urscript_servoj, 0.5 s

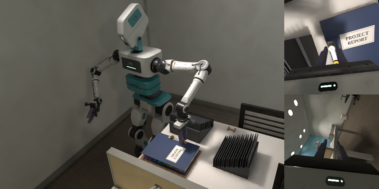R joints 33 56 -83 95 74 38 67, 523 -156 849, 80 60 0, 4 -5 -100, 40. L joints 40 104 -72 106 -88 57 94, 274 551 821, 0 0 -100, 100 1 0, 34. Torso joints 369. Base. Camera 1268 1259 1891, -60 -63 -50, -68 73 -11
servoj([0.5755, 0.9698, -1.4572, 1.6652, 1.2869, 0.6588, 1.1639]) # right
rq_move(176) # right
servoj([0.7002, 1.8142, -1.2564, 1.8556, -1.5305, 0.9992, 1.6451]) # left
rq_move(186) # left
set_torso([0.369])
set_base([0.000, 0.000, 0.0000])

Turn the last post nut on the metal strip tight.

servoj([0.7561, 1.8110, -1.3001, 1.8579, -1.5451, 1.0139, 2.2530]) # left
rq_move(212) # left
set_base([0.000, 0.000, -0.0001])
